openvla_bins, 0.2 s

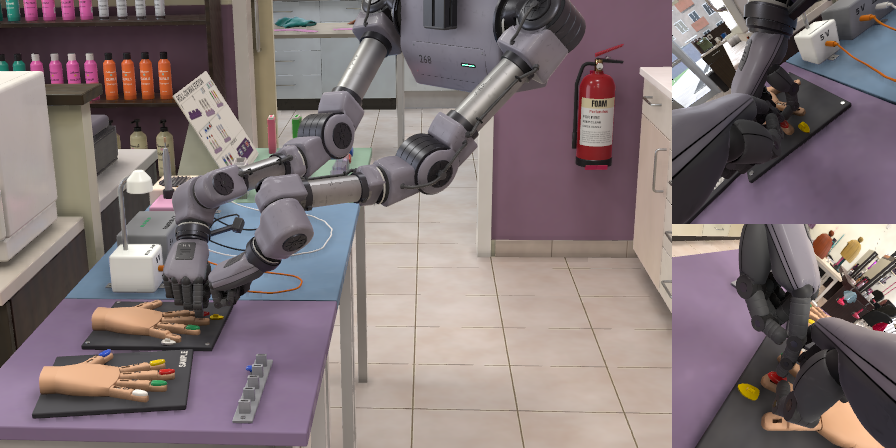R -252 168 1858, 2 97 25, -8 25 -97, 2, tips 15 34 109, 22 56 110, 5 45 63, -12 43 56, -28 40 50. L -182 159 1829, -2 89 45, 96 14 -23, 0, tips 27 -83 88, 26 -110 121, 5 -41 64, -11 -37 59, -27 -37 55. Base. Camera 739, -2 -95 -30

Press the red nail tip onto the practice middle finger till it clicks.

128 129 128 127 129 126 1 128 128 128 128 128 128 128 128 128 128 128 128 128 128 128 128 129 128 128 128 128 0 128 128 128 128 128 128 128 128 128 128 128 128 128 128 128 128 128 128
